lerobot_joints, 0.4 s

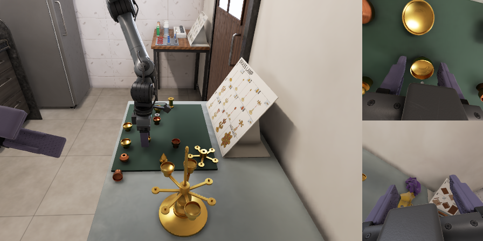R joints -38 12 3 134 -22 -11 -40, 398 -170 430, 89 42 -17, 38 -48 79, 94. L joints -23 37 -29 93 -27 -50 -80, 171 284 35, 0 0 -100, -57 82 0, 58. Torso joints 726. Base. Camera 651 -263 597, -42 72 -55, 85 52 3
{"right_j1.pos": -38.2, "right_j2.pos": 12.1, "right_j3.pos": 3.1, "right_j4.pos": 133.8, "right_j5.pos": -22.1, "right_j6.pos": -10.8, "right_j7.pos": -40.5, "right_grip.pos": 100, "left_j1.pos": -22.8, "left_j2.pos": 37.2, "left_j3.pos": -29.5, "left_j4.pos": 92.7, "left_j5.pos": -27.5, "left_j6.pos": -49.6, "left_j7.pos": -80.3, "left_grip.pos": 62, "t1.pos": 726.2, "forward.pos": 0.0, "left.pos": 0.0, "turn_left.pos": 0.0}

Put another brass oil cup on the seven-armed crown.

{"right_j1.pos": -38.2, "right_j2.pos": 12.1, "right_j3.pos": 3.1, "right_j4.pos": 133.8, "right_j5.pos": -22.1, "right_j6.pos": -10.8, "right_j7.pos": -40.5, "right_grip.pos": 100, "left_j1.pos": -22.8, "left_j2.pos": 37.2, "left_j3.pos": -29.6, "left_j4.pos": 92.7, "left_j5.pos": -27.2, "left_j6.pos": -49.7, "left_j7.pos": -80.4, "left_grip.pos": 30, "t1.pos": 726.2, "forward.pos": 0.0, "left.pos": -0.1, "turn_left.pos": 0.0}
